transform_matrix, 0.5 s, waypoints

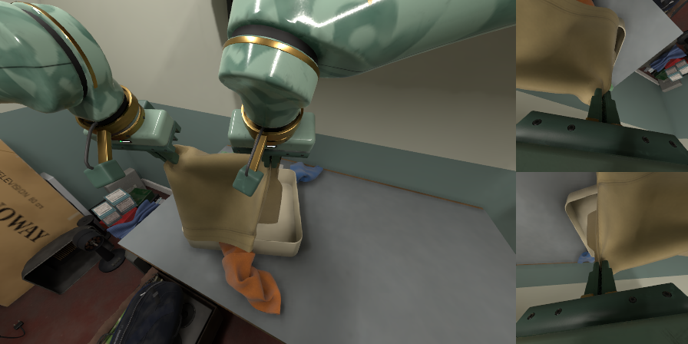R 424 -24 357, 51 -6 -86, 12 99 0, 3. L 443 180 352, 50 -6 -86, 11 99 -1, 4. Base. Head 0 40. Camera 155 0 555, 77 0 -64, 0 -100 0
right matrix: -0.855 0.119 0.505 0.424 0.103 0.993 -0.059 -0.024 -0.509 0.002 -0.861 0.357; gripper: 0.003
left matrix: -0.860 0.107 0.498 0.443 0.089 0.994 -0.060 0.180 -0.502 -0.007 -0.865 0.352; gripper: 0.004
base: 0.000 0.000 0.000
head: 0.001 0.698

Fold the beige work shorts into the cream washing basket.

right matrix: -0.903 0.119 0.413 0.414 0.111 0.993 -0.043 -0.025 -0.415 0.007 -0.910 0.322; gripper: 0.001
left matrix: -0.907 0.108 0.407 0.435 0.096 0.994 -0.049 0.178 -0.410 -0.005 -0.912 0.311; gripper: 0.000
